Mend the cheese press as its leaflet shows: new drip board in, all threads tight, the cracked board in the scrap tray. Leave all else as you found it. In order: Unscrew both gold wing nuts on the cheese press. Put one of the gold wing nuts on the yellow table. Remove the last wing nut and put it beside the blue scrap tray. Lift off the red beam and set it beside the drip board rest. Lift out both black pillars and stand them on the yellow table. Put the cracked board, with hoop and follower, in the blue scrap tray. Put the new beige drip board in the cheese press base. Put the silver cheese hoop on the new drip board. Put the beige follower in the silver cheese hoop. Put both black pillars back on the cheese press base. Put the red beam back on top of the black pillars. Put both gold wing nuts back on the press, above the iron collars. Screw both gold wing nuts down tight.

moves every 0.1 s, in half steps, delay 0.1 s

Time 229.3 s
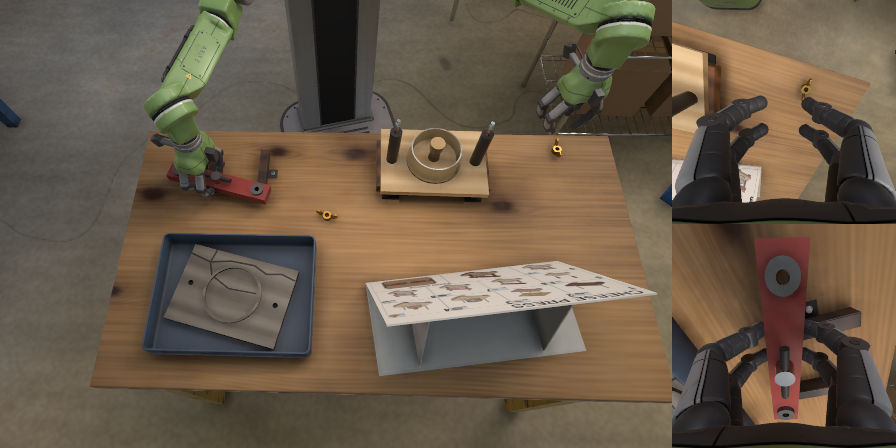C565 R422731387499600500526500596033t518476646i518525646m482525646r482476646e444657460 L618708410500600500597500523037t518527647i518473647m482473647r482527646e576655475

R521466502
R536460502
R555460504501498498500
R574458506501496498500
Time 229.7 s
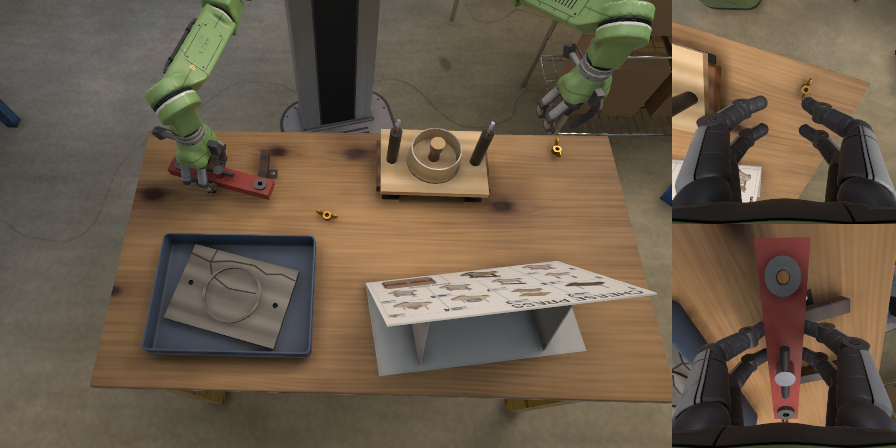C565 R427724387499600500526500596033t518476646i518525646m482525646r482476646e447655462 L618708410500600500597500523037t518527647i518473647m482473647r482527646e576655475

R586458507500496500500
R597458507500496500500
R602458507501494498500
R602458507501494498500
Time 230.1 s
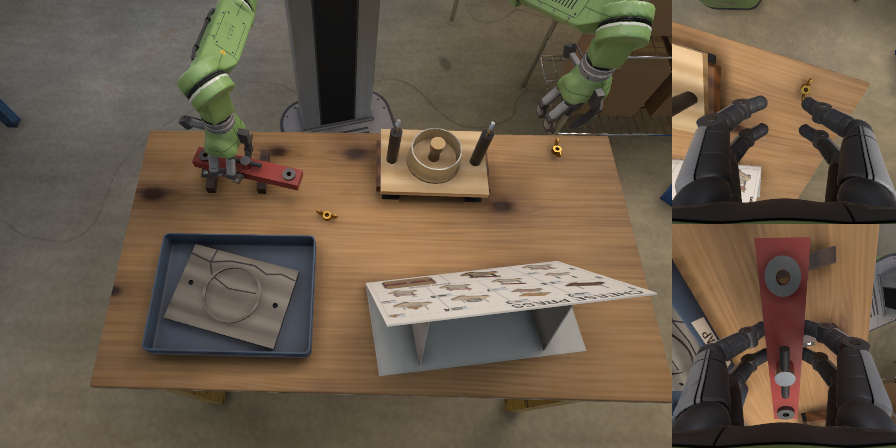C565 R447716388499600500523501597033t518476646i518525646m482525646r482476646e453653465 L618708410500600500597500523037t518527647i518473647m482473647r482527646e576655475

R602456505501494498500
R602458507501494498500
R602458507501492498500
R603458508501492498500
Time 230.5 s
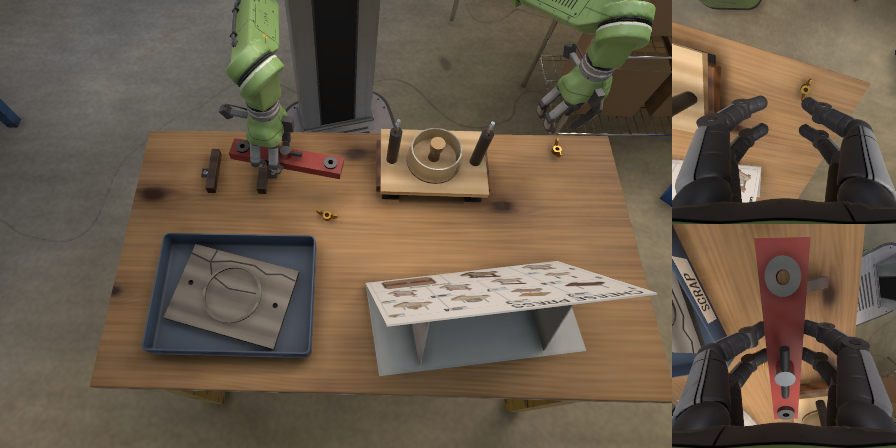C565 R469707388498600500518500598033t518476646i518525646m482525646r482476646e459651464 L618708410500600500597500523037t518527647i518473647m482473647r482527646e576655475

R604456506501494498500e534476482
R602456507499494497500e535472478 Le501498498
R600456506499494497500
R600458506501494498500
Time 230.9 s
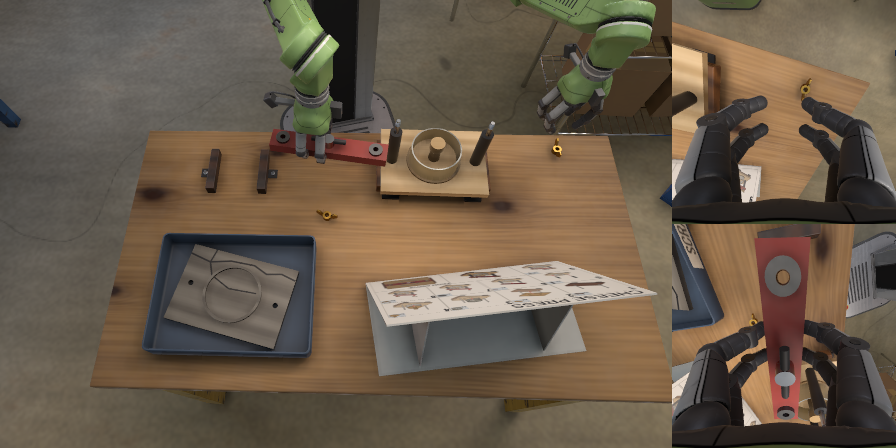C565 R491698389499600500513500599033t518476646i518525646m482525646r482476646e467645460 L618708410500600500597500523037t518527647i518473647m482473647r482527646e576655475

R602456507501494498500
R602456507499492497500
R600456506499494497500
R600458506501494498500
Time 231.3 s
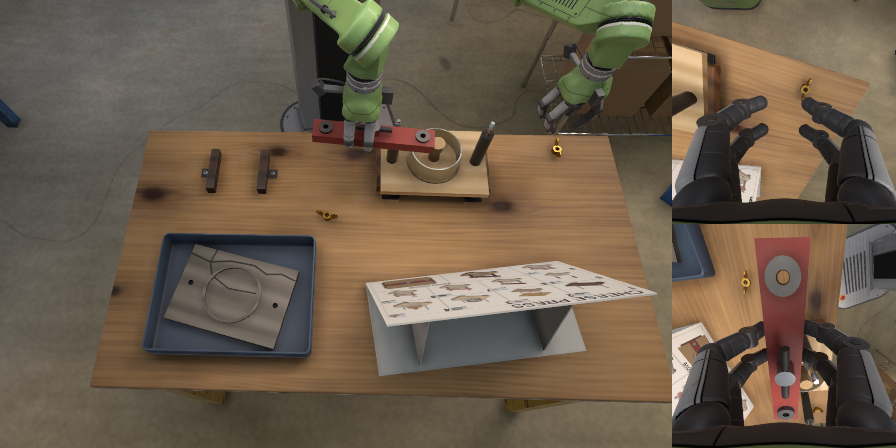C565 R514690389498600500508500600033t518476646i518525646m482525646r482476646e477640454 L618708410500600500597500523037t518527647i518473647m482473647r482527646e576655475

R595460506501494498500
R588468508499496497500
R578478505499496497500
R563492505
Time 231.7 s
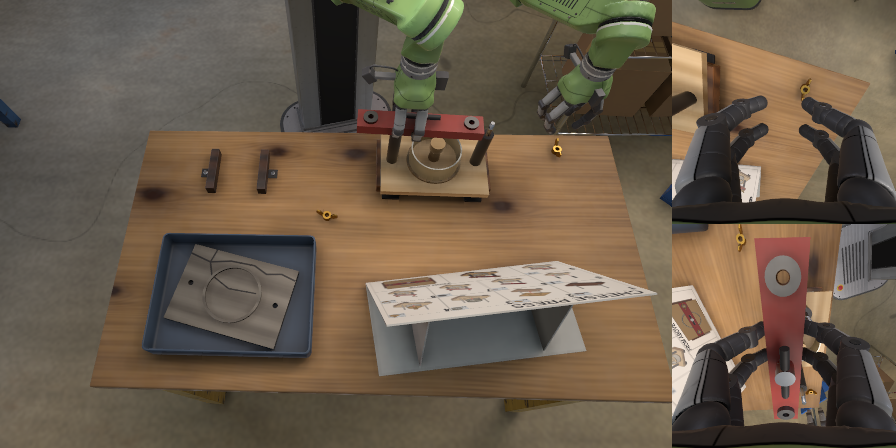C565 R535683390498600500505500600033t518476646i518525646m482525646r482476646e489633449 L618708410500600500597500523037t518527647i518473647m482473647r482527646e576655475

R546508505
R530518502499498497500
R513522501
R502518501
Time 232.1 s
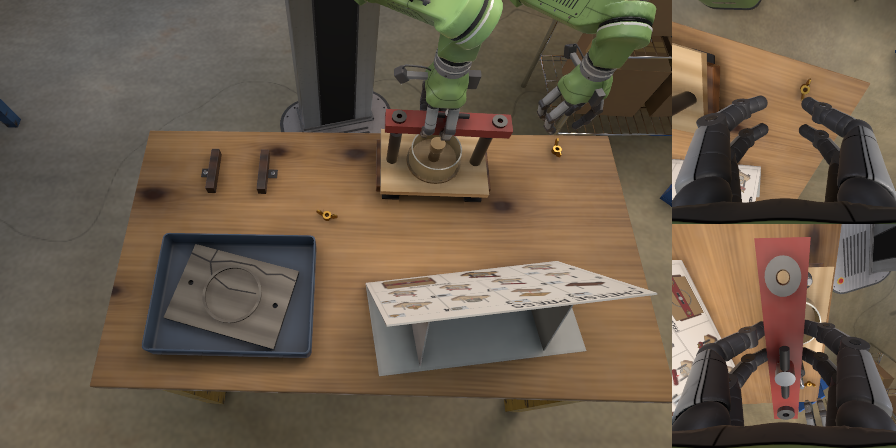C565 R545685390498600500503500600033t518476646i518525646m482525646r482476646e494633447 L618708410500600500597500523037t518527647i518473647m482473647r482527646e576655475

hold
hold
hold
hold
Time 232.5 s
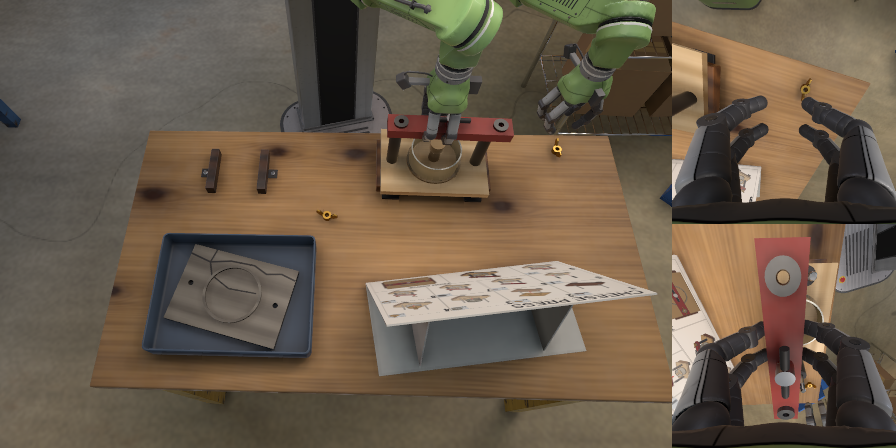C565 R545687390499600500503500600033t518476646i518525646m482525646r482476646e494635448 L618708410500600500597500523037t518527647i518473647m482473647r482527646e576655475

hold
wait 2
R493496501
hold
hold
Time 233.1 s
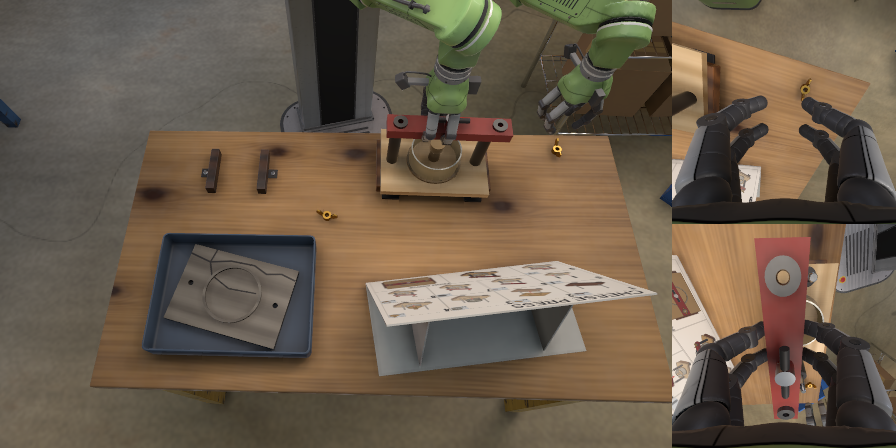C565 R544687390499600500503500600033t518476646i518525646m482525646r482476646e494635448 L618708410500600500597500523037t518527647i518473647m482473647r482527646e576655475

hold
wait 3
R497498512 Le504512495
R498500521
R498502530
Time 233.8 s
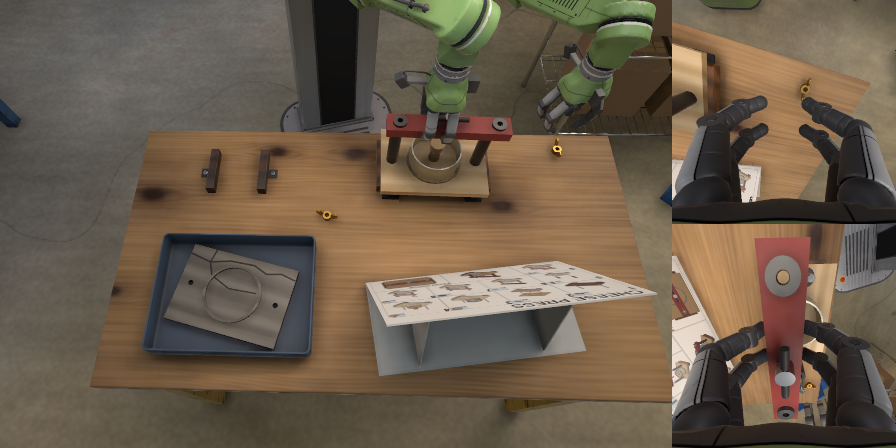C565 R544688392499600500503500600033t518476646i518525646m482525646r482476646e493637449 L618708410500600500597500523037t518527647i518473647m482473647r482527646e576657475

R499500532499498497500
R498502530
R497500523501500498500
hold
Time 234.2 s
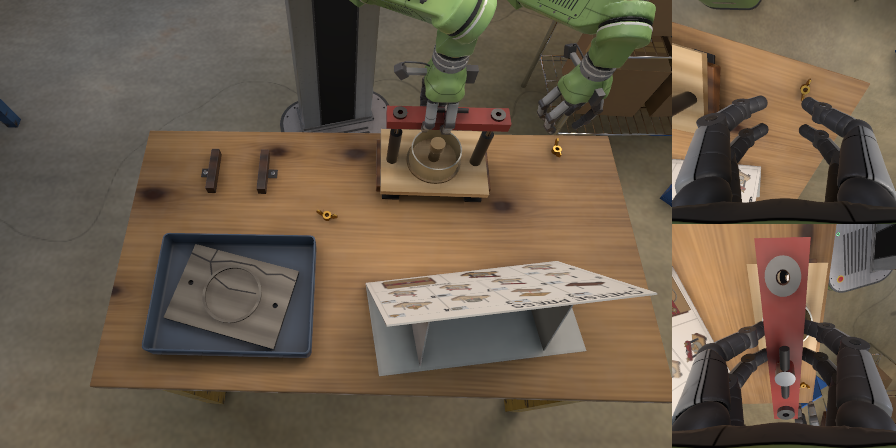C565 R545688398500600500503500600033t518476646i518525646m482525646r482476646e492639453 L618708410500600500597500523037t518527647i518473647m482473647r482527646e576657474

hold
hold
hold
hold
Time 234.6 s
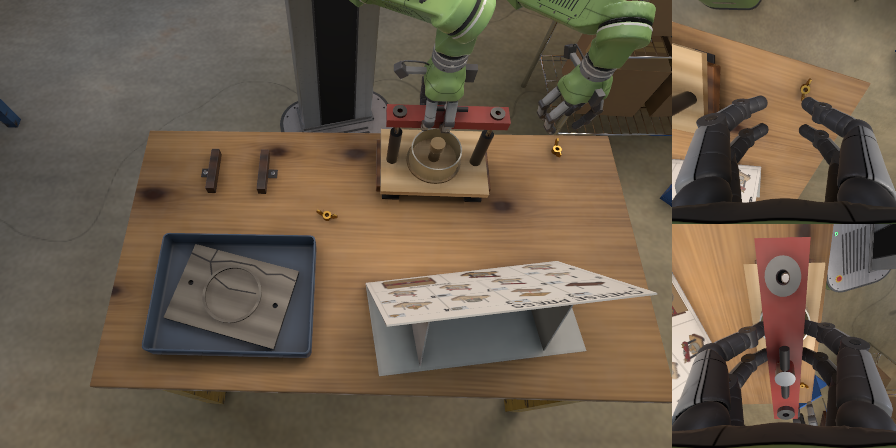C565 R545689398500600500503500600033t518476646i518525646m482525646r482476646e492639453 L618708410500600500597500523037t518527647i518473647m482473647r482527646e577657474

R498500506
R498504506m500451469r500547472
R498512506
R498516504
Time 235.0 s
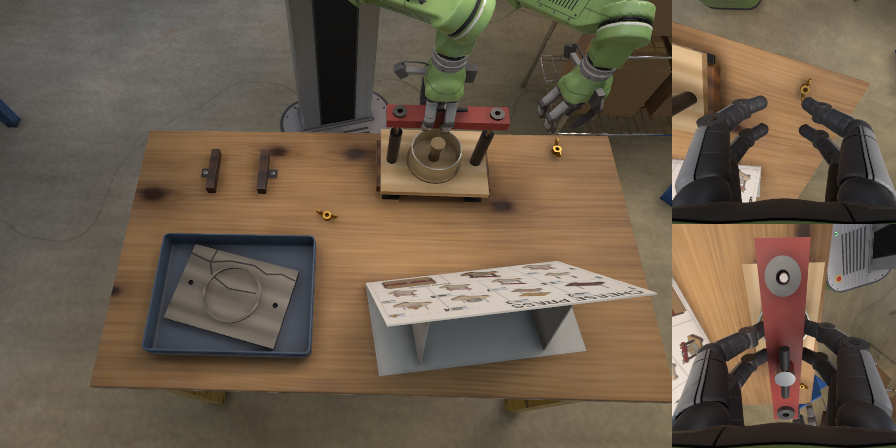C565 R545690398500600500503500600033t518476646i518525646m482525646r482476646e492640453 L618708410500600500597500523037t518527647i518473647m482473647r482527646e576657474

R497512501
hold
hold
R497496503
R497500503
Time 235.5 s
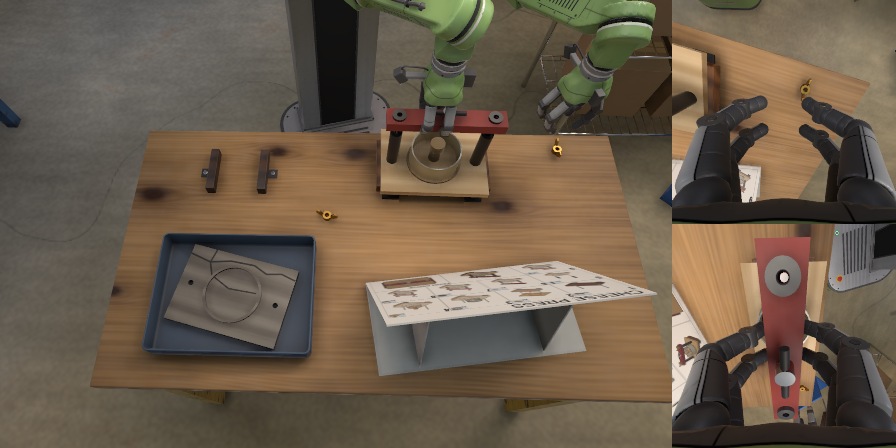C565 R545692398500600500503500600033t518476646i518525646m482525646r482476646e492641454 L618708410500600500597500523037t518527647i518473647m482473647r482527646e576657474

R497514503
R497530503
R497534501
R497528501
